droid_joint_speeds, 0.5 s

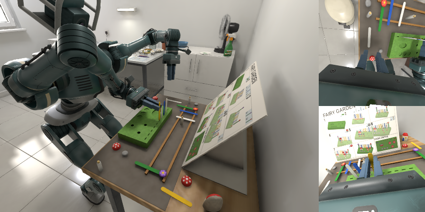R joints 121 -5 -123 126 -143 100 -40, 442 13 101, 98 1 -21, 1 -100 0, 11. L joints 130 69 -112 116 -65 83 -141, 398 261 131, 11 -25 -96, -13 -96 24, 24. Torso joints 235. Base. Camera 671 -448 432, -37 76 -54, 90 44 0

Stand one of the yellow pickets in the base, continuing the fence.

[-0.04, -0.03, -0.04, -0.02, -0.03, 0.01, 0.03, 1.00, 0.00, 0.00, 0.00, 0.00, 0.00, 0.00, 0.00, 0.78, 0.000, 0.000, 0.000, 0.000]
